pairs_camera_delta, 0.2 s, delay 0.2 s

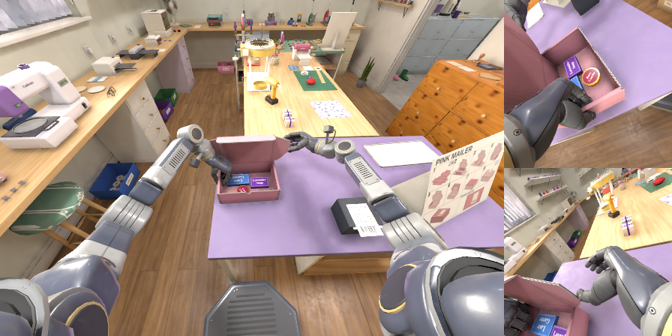R 147 -102 738, -90 24 36, 6 -76 65, 50, tips 15 15 124, 21 79 125, 4 80 125, -12 80 122, -28 82 109. L -131 61 716, -16 75 64, -98 -6 -18, 4, tips 16 -35 124, 22 -53 125, 4 -54 124, -12 -55 121, -27 -52 109. Base. Head -3 49. Camera 1428, 0 -65 -76

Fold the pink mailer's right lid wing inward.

R: position x=-22 y=+39 z=-25 rotation rx=+0.0 ry=-4.4 rz=-5.1 grip=+1 thumb thumb_x=+0 thumb_y=-1 thumb_z=+0 index index_x=+0 index_y=+0 index_z=+0 ring ring_x=+0 ring_y=+0 ring_z=+0 | L: position x=-1 y=+3 z=+3 rotation rx=-0.1 ry=-0.4 rz=-0.2 grip=-4 thumb thumb_x=+6 thumb_y=-41 thumb_z=-24 index index_x=-3 index_y=+21 index_z=-11 middle middle_x=+1 middle_y=+11 middle_z=-6 ring ring_x=+0 ring_y=+3 ring_z=-2 little little_x=+1 little_y=+3 little_z=-1 | base forward=+0 left=+0 turn_left=+0.0
